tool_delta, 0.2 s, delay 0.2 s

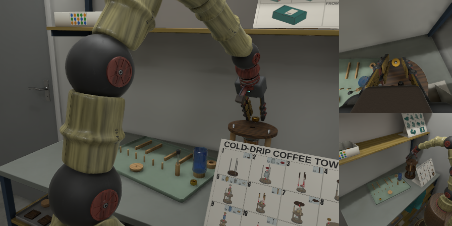R 329 280 958, 35 81 48, 80 0 -60, 39. Base. Camera 1397, 1 28 96, 100 -2 0

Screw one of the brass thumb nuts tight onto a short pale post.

R502500500530500459500 B500500500
